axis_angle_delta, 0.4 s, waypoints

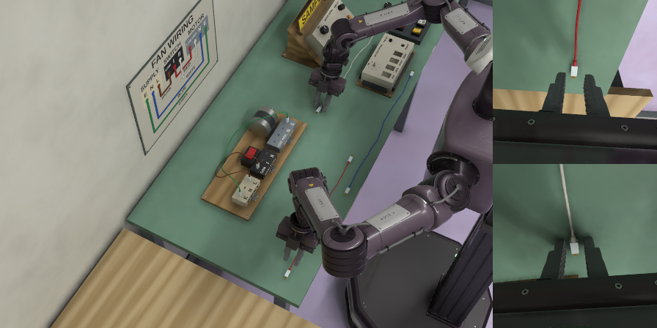R 542 -186 15, 2 34 -94, -100 7 0, 22. L 370 381 56, 0 34 -94, -100 1 1, 22. Base. Camera 87 1097 1667, 28 -48 -83, -88 -48 -2

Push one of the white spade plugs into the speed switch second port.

right position: 0.0 0.1 -0.2; rotation: 0.90 -0.27 0.35 0.1; gripper: 0.0
left position: 0.0 0.0 0.0
base: 0.0 0.0 0.0
